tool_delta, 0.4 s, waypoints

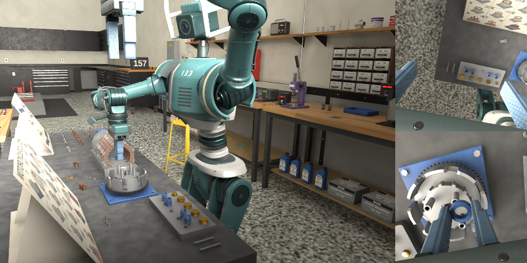R -276 347 1057, -1 100 0, -45 0 89, 27. L -150 -6 631, 0 100 0, -47 0 88, 110. Base. Camera 1355, 0 23 97, 100 -1 0

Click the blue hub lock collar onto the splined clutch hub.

R481472512501499498473 L500500500 B500500500
